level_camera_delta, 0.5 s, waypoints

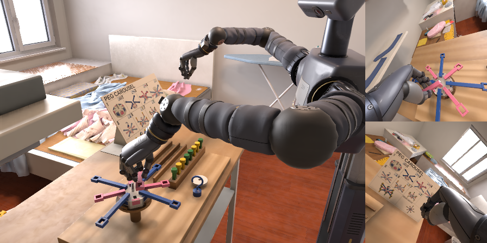R 15 339 1240, -13 99 4, -93 -14 35, 0, tips 14 39 123, 22 48 125, 4 50 125, -12 51 122, -28 53 109. L -117 443 632, 3 99 10, 99 -4 15, 7, tips 15 -35 124, 24 -57 126, 6 -58 125, -10 -43 56, -22 -41 51. Base. Camera 1486, 0 41 91, 100 0 0

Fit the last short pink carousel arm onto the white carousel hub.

R500500500t501504499i500502500m500500500r500501500l500500500 L492537467499478497493t501488496i499507498m499506497r500500500l500500500 B500500500
